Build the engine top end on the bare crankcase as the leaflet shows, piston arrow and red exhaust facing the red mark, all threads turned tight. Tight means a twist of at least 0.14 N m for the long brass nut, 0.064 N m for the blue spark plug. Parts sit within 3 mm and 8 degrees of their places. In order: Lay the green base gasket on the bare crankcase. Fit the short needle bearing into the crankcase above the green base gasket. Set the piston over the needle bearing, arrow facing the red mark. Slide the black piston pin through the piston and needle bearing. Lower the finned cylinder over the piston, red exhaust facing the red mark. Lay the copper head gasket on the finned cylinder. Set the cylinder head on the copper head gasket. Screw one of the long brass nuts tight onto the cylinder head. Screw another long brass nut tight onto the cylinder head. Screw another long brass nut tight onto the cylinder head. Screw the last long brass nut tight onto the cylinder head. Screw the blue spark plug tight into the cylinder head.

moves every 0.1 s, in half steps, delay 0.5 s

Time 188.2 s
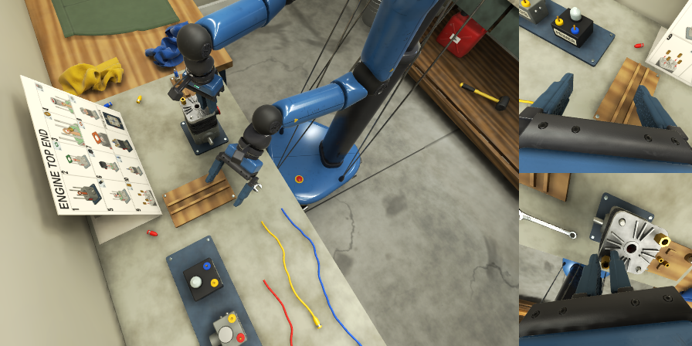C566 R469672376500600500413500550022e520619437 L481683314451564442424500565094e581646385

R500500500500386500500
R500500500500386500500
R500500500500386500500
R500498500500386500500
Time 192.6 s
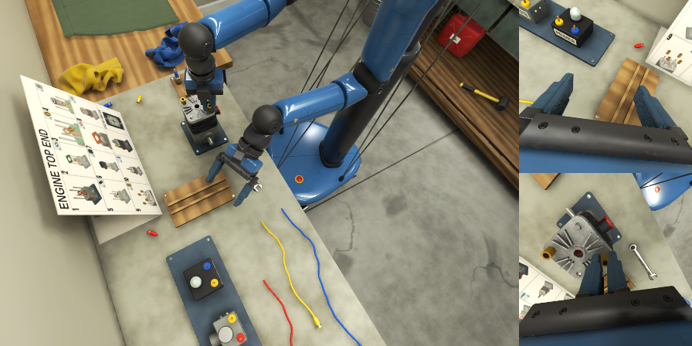C566 R470672377500600500595500470012e520620438 L481683314451564442424500565094e581646385

R500500500500614500500
R500500500500614500500
R500500500500614500500
R500500500500614500500
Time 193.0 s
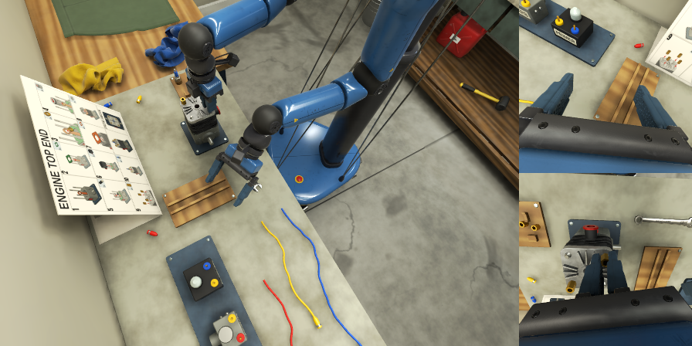C566 R470672377500600500548500412012e520620438 L481683314451564442424500565094e581646385

R500500500501616498500
R500500500501616498500
R500500500500614500500
R500500500500614500500
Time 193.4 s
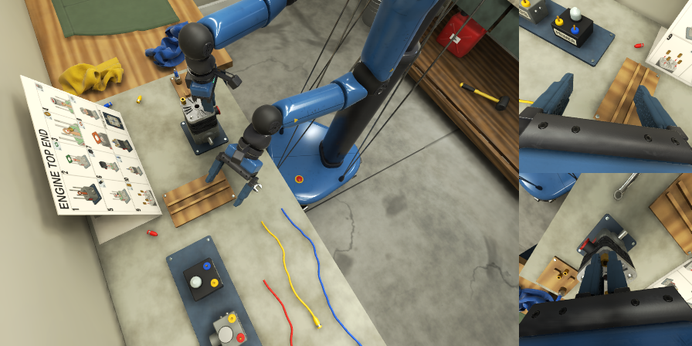C566 R470672376500600500464500407012e520620438 L481683314451564442424500565094e581646385

R500500500500614500500
R500498500500606500500
R500498500500566500500
R500498500500522500500
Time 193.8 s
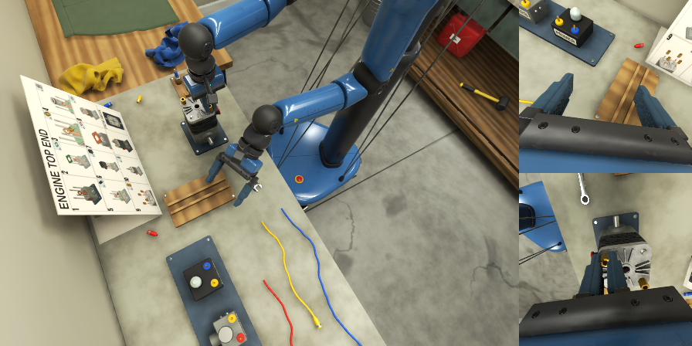C566 R470672376500600500402500479012e520620438 L481683314451564442424500565094e581646385

hold
hold
hold
hold
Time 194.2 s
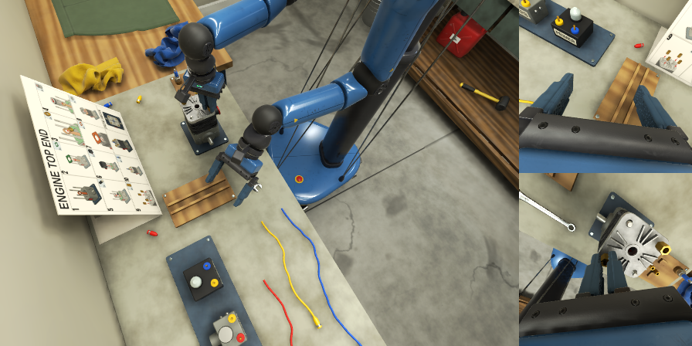C566 R470672376500600500411500546012e520620438 L481683314451564442424500565094e581646385

hold
hold
R500498500500500500510
R500498500500500500507
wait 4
R499500502500474500500
R499500502500428500500
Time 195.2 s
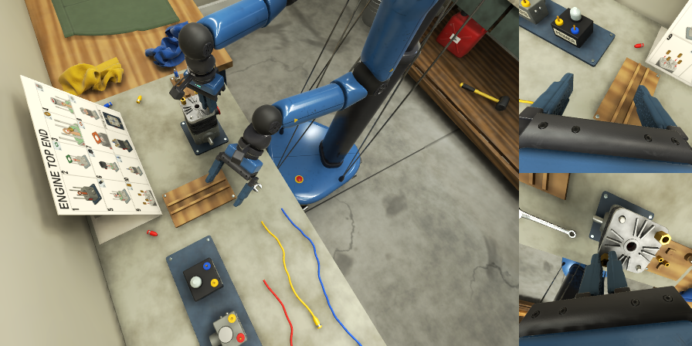C566 R470672376500600500413500549012e520620438 L481683314451564442424500565094e581646385

R500500500500396500500
R502500501500388500500
R502498501500386500500
R500500500500386500500
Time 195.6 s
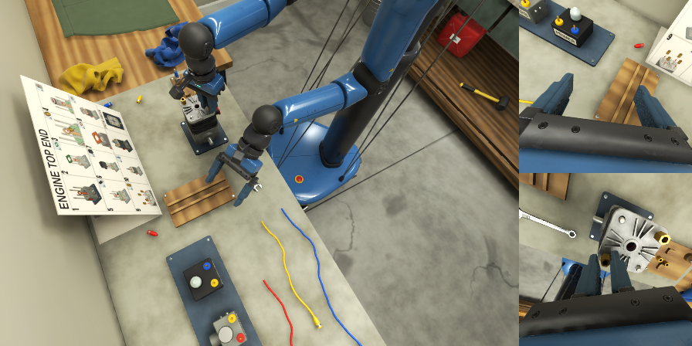C566 R469672376500600500409500542019e520620438 L481683314451564442424500565094e581646385

R500500500500386500500
R500500500500386500500
R500498500500386500500
R500498500500386500500
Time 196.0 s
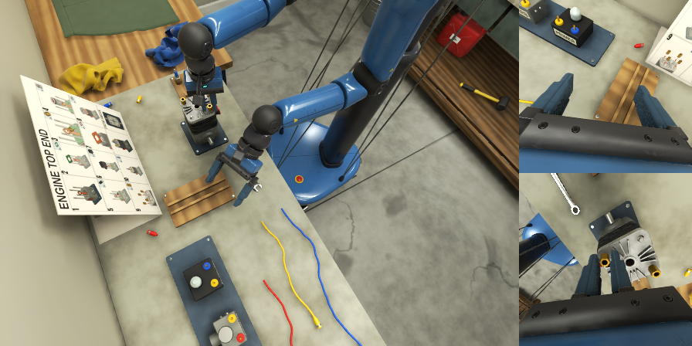C566 R469672377500600500407500462019e520620438 L481683314451564442424500565094e581646385

R502500501500384500500
R502500501500386500500
R500500500500386500500
R500500500500386500500
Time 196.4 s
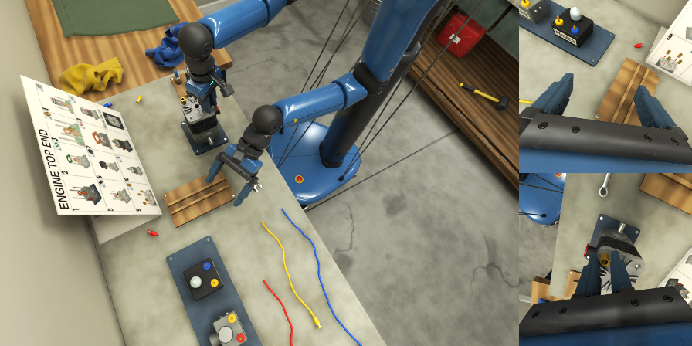C566 R469672376500600500480500402019e520620438 L481683314451564442424500565094e581646385

R500500500500386500500
R500500500500386500500
R500498500500386500500
R502498501500386500500
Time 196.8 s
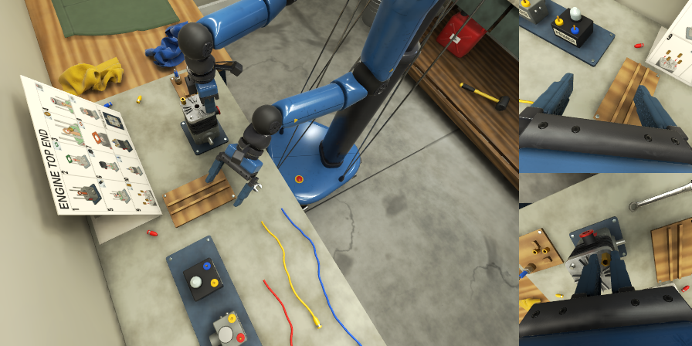C566 R469672376500600500562500422019e520620438 L481683314451564442424500565094e581646385

R502500501500386500500
R500500500500386500500
R500500500498386499500
R500500500498386499500
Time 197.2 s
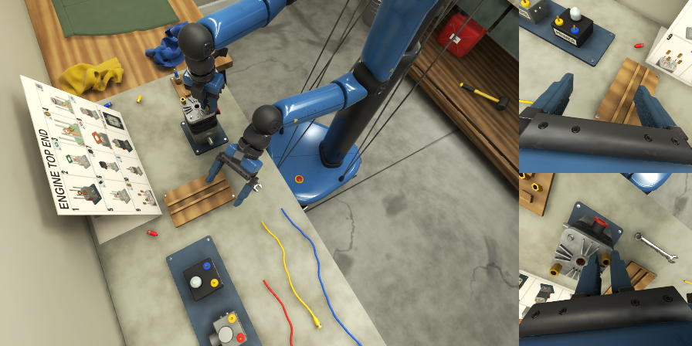C566 R469672376500600500600500498019e520620438 L481683314451564442424500565094e581646385

R500500500500386500500
R500498500499386502500
R500498500499412502500
R502500501500458500500
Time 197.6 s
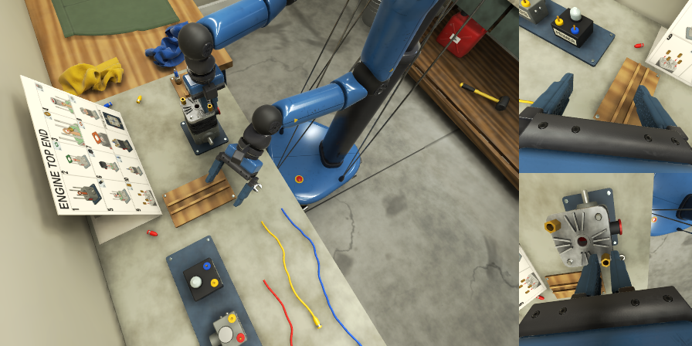C566 R469672376500600500574500567019e520620438 L481683314451564442424500565094e581646385

hold
hold
hold
R500500500500500500488
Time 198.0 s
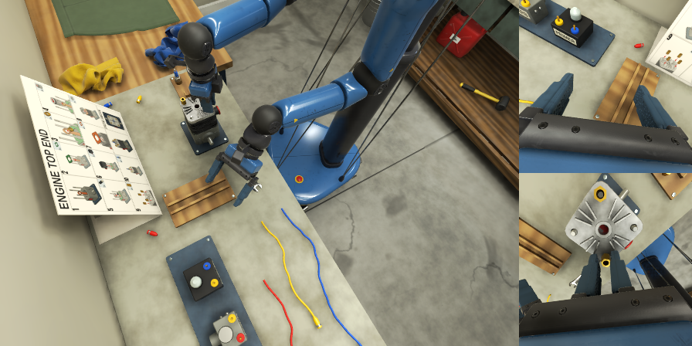C566 R469672376500600500501500600019e520620438 L481683314451564442424500565094e581646385

hold
hold
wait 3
R500498500500526500500
R500498500500572500500
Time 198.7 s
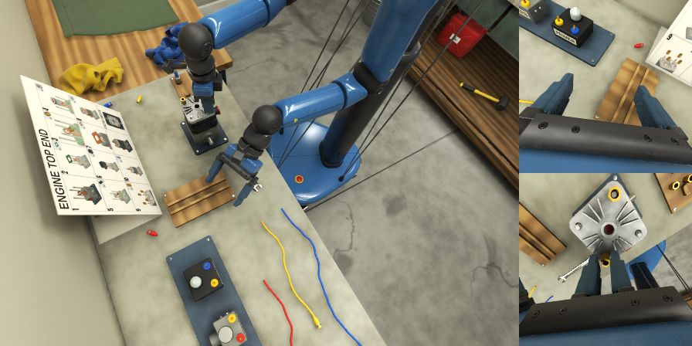C566 R469672376500600500499500600019e520620438 L481683314451564442424500565094e581646385

R500498500500604500500
R500498500500614500500
R500498500500614500500
R500498500500614500500
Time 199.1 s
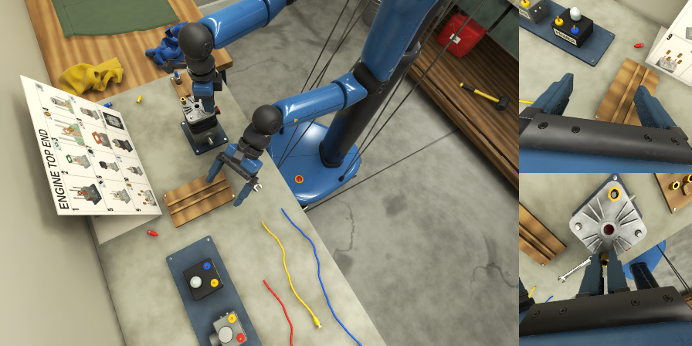C566 R469672377500600500515500599012e520620438 L481683314451564442424500565094e581646385

R500498500500614500500
R500498500501614498500
R498498499501614498500
R498498499500614500500
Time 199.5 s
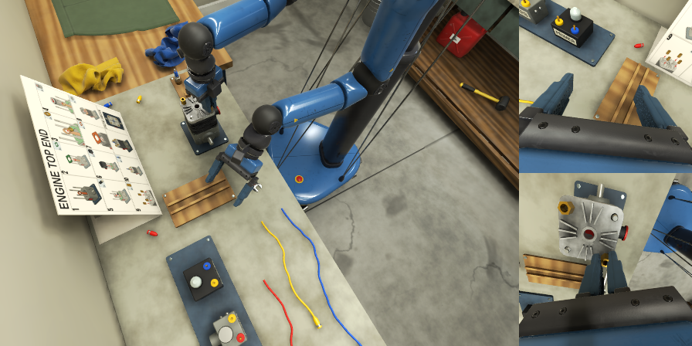C566 R469672377500600500578500562012e520620438 L481683314451564442424500565094e581646385

R498498499500614500500
R498498499500614500500
R498498499500614500500
R498498499500614500500
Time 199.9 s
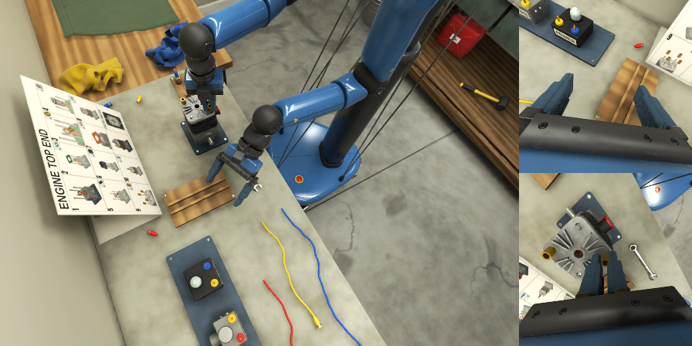C566 R470672377500600500595500470012e520620438 L481683314451564442424500565094e581646385

R498498499500614500500
R497498501500616500500
R497498501500616500500
R497498501500614500500
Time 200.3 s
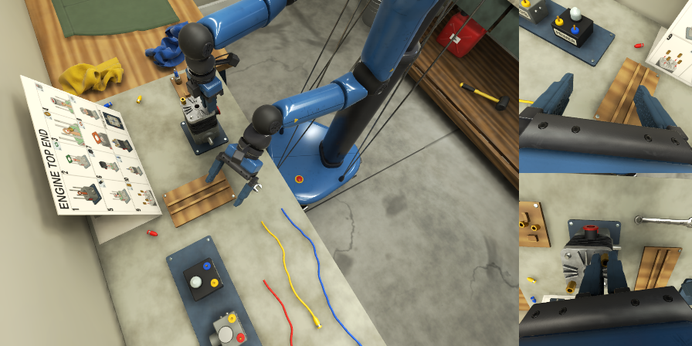C566 R470672377500600500538500408012e520620438 L481683314451564442424500565094e581646385

R497498501500614500500
R497498501500614500500
R497498501501614498500
R499498502501614498500
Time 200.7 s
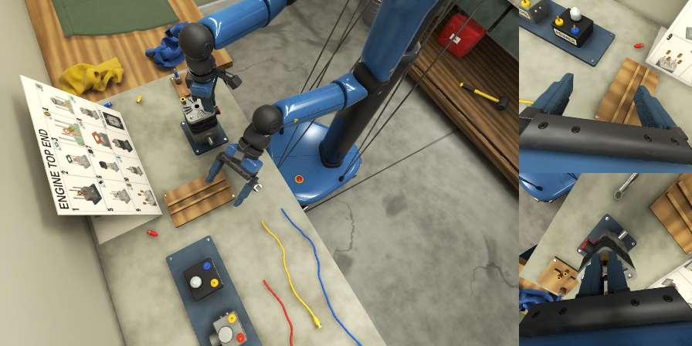C566 R470672376500600500454500411012e520620438 L481683314451564442424500565094e581646385

R499498502502614501500
R499498502502616501500
R499498502500588500500
R499498502500542500500
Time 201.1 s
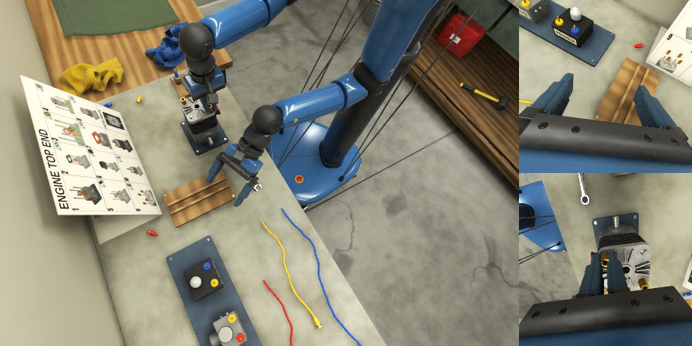C566 R470672376501600500402500478012e520620438 L481683314451564442424500565094e581646385

hold
hold
R499498502500500500510
R499498502500500500507
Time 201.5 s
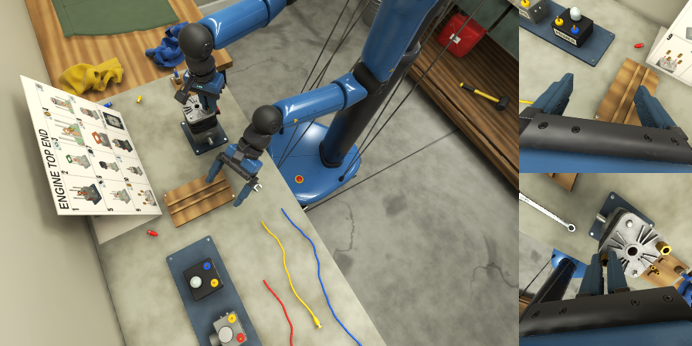C566 R470672376500600500411500545012e520620438 L481683314451564442424500565094e581646385

hold
hold
R502500501500490500500
R503500499500450500500
R501500498500408500500
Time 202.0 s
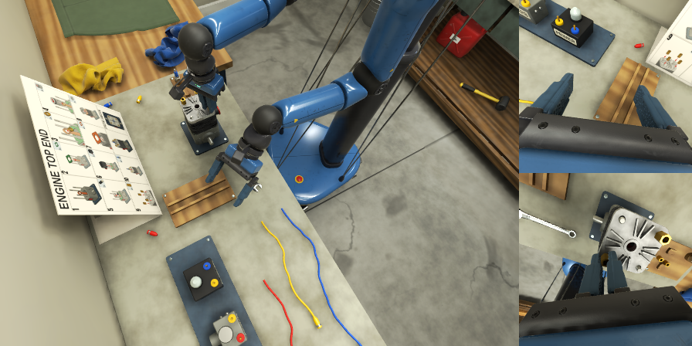C566 R470672376500600500413500550012e520620438 L481683314451564442424500565094e581646385

R500500500500390500500
R500500500500386500500
R502500501500386500500
R500500500500386500500
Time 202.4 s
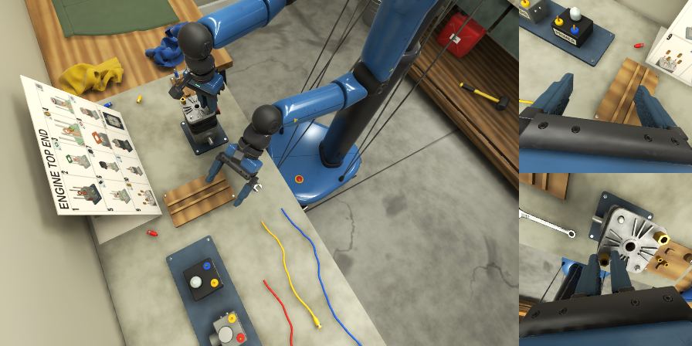C566 R469672377500600500409500542019e520620438 L481683314451564442424500565094e581646385

R500500500500386500500
R500498500500386500500
R502500501500386500500
R502500501500386500500
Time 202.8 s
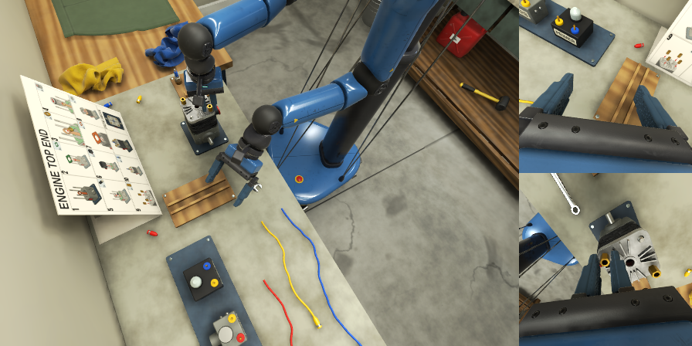C566 R469672376500600500412500452019e520620438 L481683314451564442424500565094e581646385

R500500500498386499500
R500498500498386499500
R500498500500386500500
R500500500500386500500
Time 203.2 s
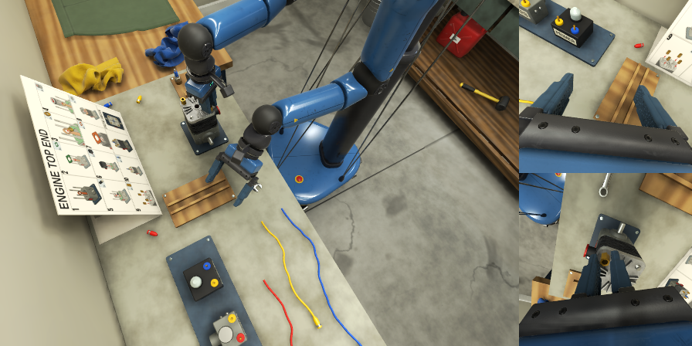C566 R469672376500600500470500405019e520620438 L481683314451564442424500565094e581646385

R500500500500386500500
R500500500499386502500
R500500500499386502500
R502500501500386500500
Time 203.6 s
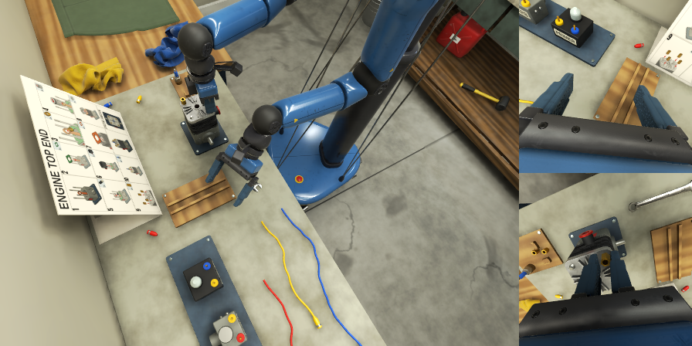C566 R469672376500600500562500422019e520620438 L481683314451564442424500565094e581646385

R502498501500386500500
R500498500500386500500
R500500500500386500500
R500500500500384500500
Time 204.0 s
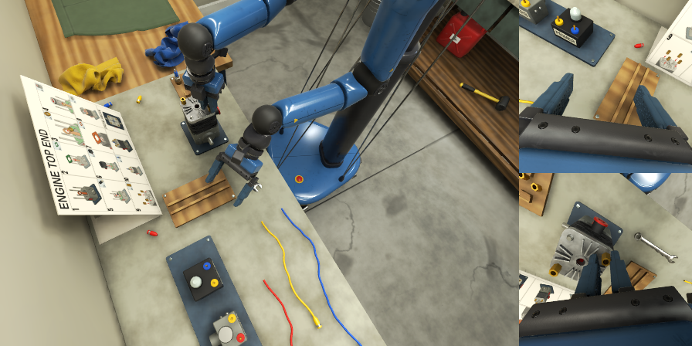C566 R469672376500600500599500487019e520620438 L481683314451564442424500565094e581646385

R500500500500384500500
R500498500500394500500
R500498500499434502500
hold
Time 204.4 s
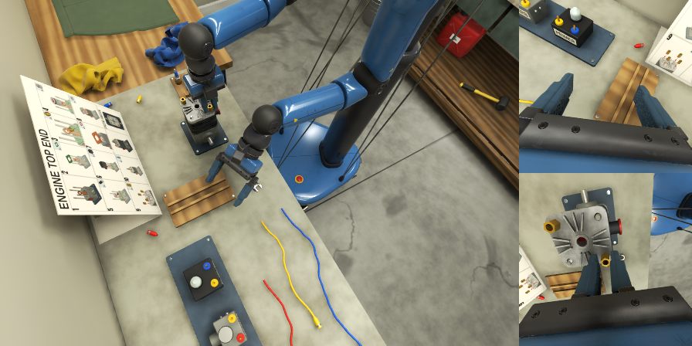C566 R469672376500600500566500575019e520620438 L481683314451564442424500565094e581646385

hold
hold
R500500500500500500488
hold
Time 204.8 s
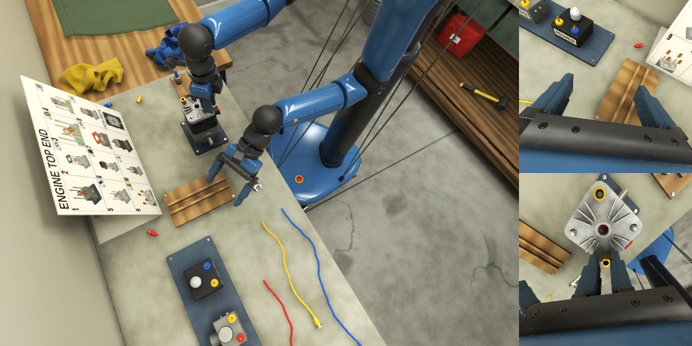C566 R469672376500600500503500600019e520620438 L481683314451564442424500565094e581646385

hold
hold
hold
hold
R500500500500526500500
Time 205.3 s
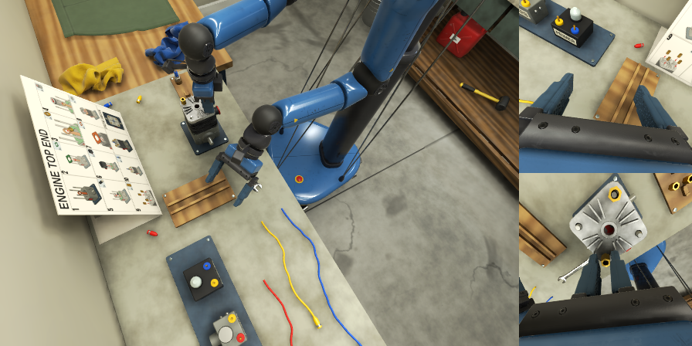C566 R469672376499600500499500600015e520620438 L481683314451564442424500565094e581646385

R500500500500572500500
R500500500500604500500
R500500500500612500500
R500500500500614500500
R500500500500614500500
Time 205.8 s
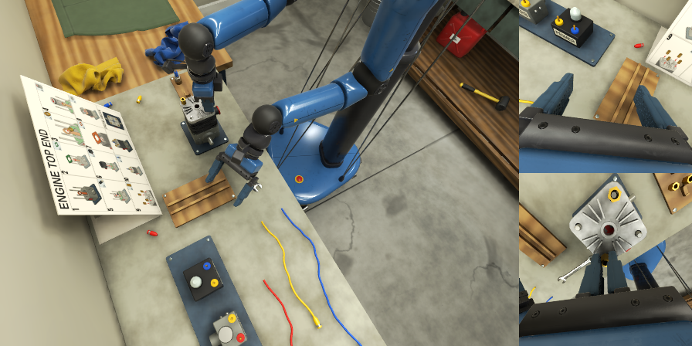C566 R469672377499600500507500600012e520620438 L481683314451564442424500565094e581646385

R500500500500614500500
R500500500500614500500
R498500499500614500500
R498500499500614500500
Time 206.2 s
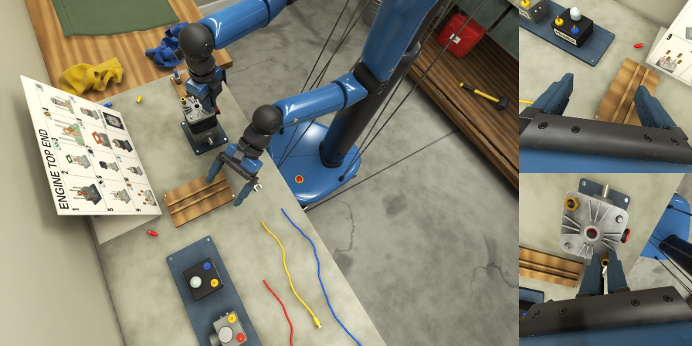C566 R469672377500600500571500571012e520620438 L481683314451564442424500565094e581646385

R498500499500614500500
R498500499500616500500
R498500499500614500500
R498500499500614500500
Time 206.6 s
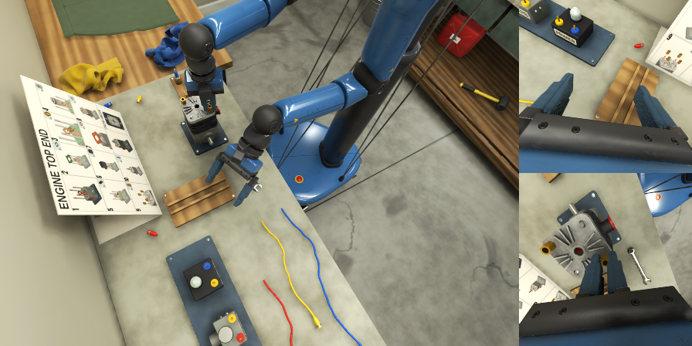C566 R470672377500600500600500491012e520620438 L481683314451564442424500565094e581646385

R498500499500614500500
R497500501500614500500
R497500501500614500500
R497500501500616500500
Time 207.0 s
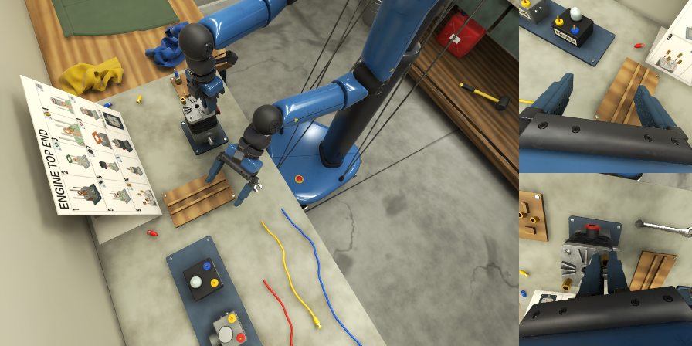C566 R470672377500600500557500418012e520620438 L481683314451564442424500565094e581646385

R497500501500616500500
R497500501500614500500
R497500501502614501500
R499500502502614501500
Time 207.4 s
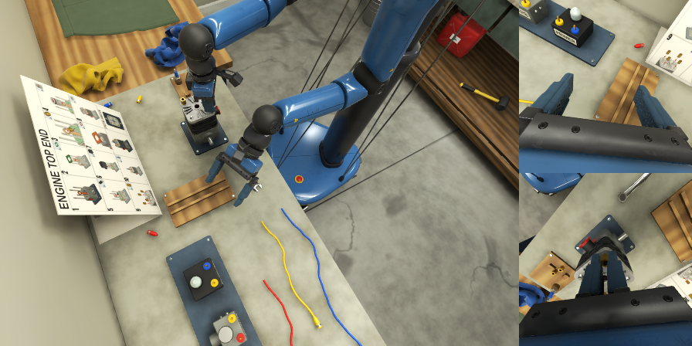C566 R470673376500600500474500403012e520620438 L481683314451564442424500565094e581646385

R499500502500614500500
R499500502500614500500
R499500502500588500500
R499500502500542500500
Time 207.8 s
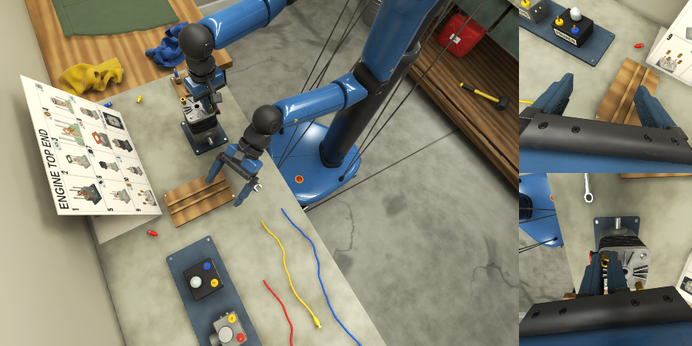C566 R470673376500600500405500468012e520620438 L481683314451564442424500565094e581646385

hold
hold
R499500502500500500510
R499500502500500500507
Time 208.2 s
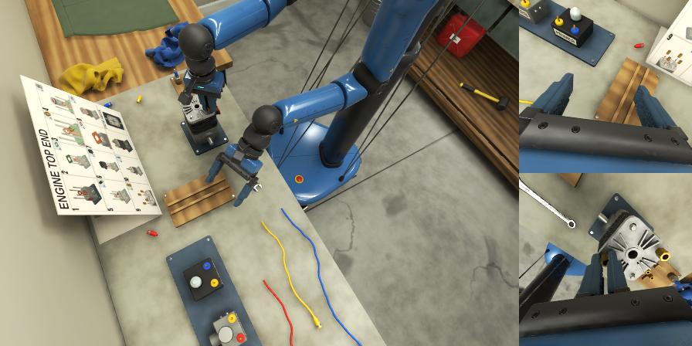C566 R469673376500600500408500540012e520620438 L481683314451564442424500565094e581646385

hold
hold
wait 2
R503498499500492500500
R503498499500452500500
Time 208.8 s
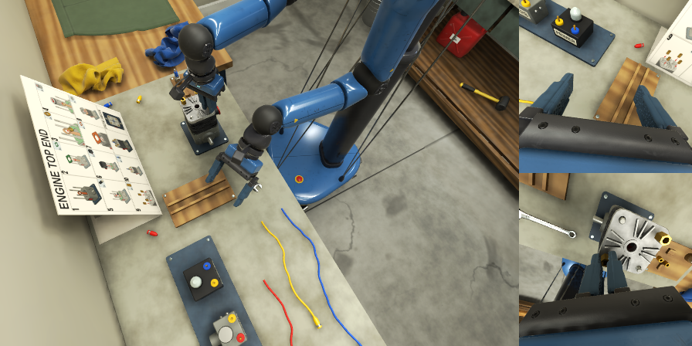C566 R469673376500600500413500549016e520620438 L481683314451564442424500565094e581646385

R500500500500408500500
R500500500500390500500
R500498500500386500500
R500498500500386500500
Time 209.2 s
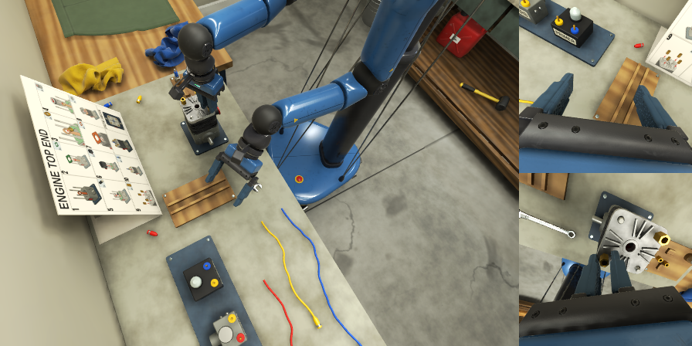C566 R469673377500600500413500549019e520620438 L481683314451564442424500565094e581646385

R500500500500386500500
R502500501500386500500
R500500500500386500500
R500500500500386500500
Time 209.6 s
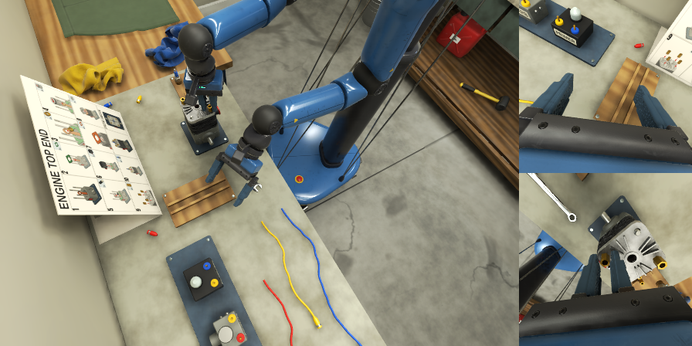C566 R469673376500600500401500483019e520620438 L481683314451564442424500565094e581646385

R500498500500386500500
R500498500500386500500
R500500500500386500500
R502500501500386500500
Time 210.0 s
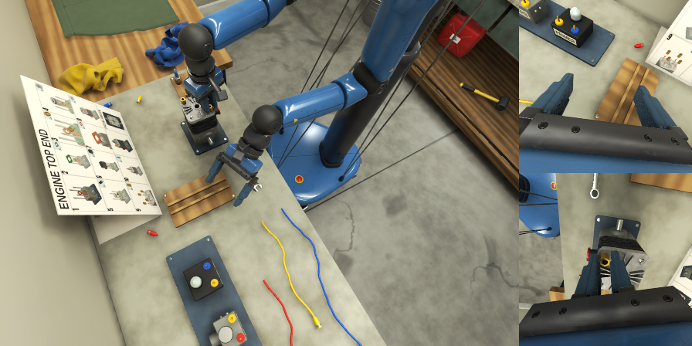C566 R469673377500600500450500414019e520620438 L481683314451564442424500565094e581646385

R502500501500386500500
R500500500500386500500
R500500500500386500500
R500498500500386500500
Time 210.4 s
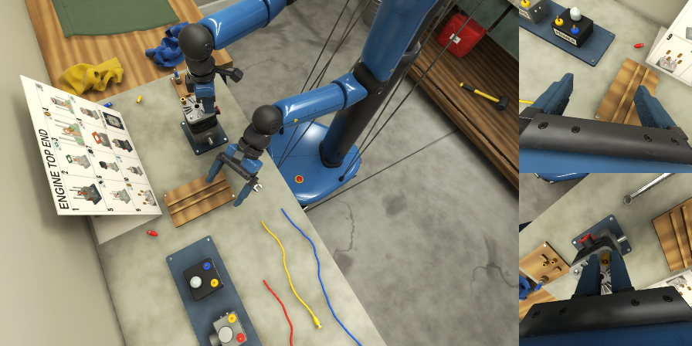C566 R469673376500600500544500410019e520620438 L481683314451564442424500565094e581646385

R500498500500386500500
R500500500500386500500
R500500500500386500500
R500500500500386500500
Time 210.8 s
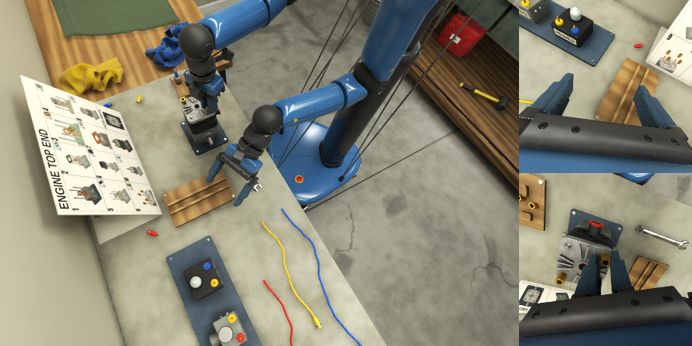C566 R469673376500600500597500476019e520620438 L481683314451564442424500565094e581646385

R500500500500384500500
R502500501500386500500
R502498501500394500500
R500498500500434500500
